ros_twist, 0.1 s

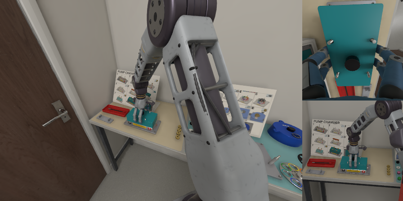R 822 54 72, 0 0 -100, -76 65 0, 96, tips 18 -57 147, 18 56 147, -18 56 147, -18 -57 147. Base. Head -18 33. Camera 296 162 541, 80 -26 -54, -31 -95 0

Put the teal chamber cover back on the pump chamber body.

twist: {linear: {x: 0.000, y: 0.000, z: 0.000}, angular: {x: 0.00, y: 0.00, z: 0.00}}
gripper: {position: 0.103}
thumb: {thumb_x: 0.000, thumb_y: -0.043, thumb_z: 0.000}
index: {index_x: 0.000, index_y: 0.031, index_z: -0.003}
middle: {middle_x: 0.000, middle_y: 0.031, middle_z: -0.003}
ring: {ring_x: 0.000, ring_y: -0.043, ring_z: -0.001}
cmd_vel: {linear: {x: 0.000, y: 0.000}, angular: {z: 0.00}}
head: {pan: 0.00, tilt: 0.00}
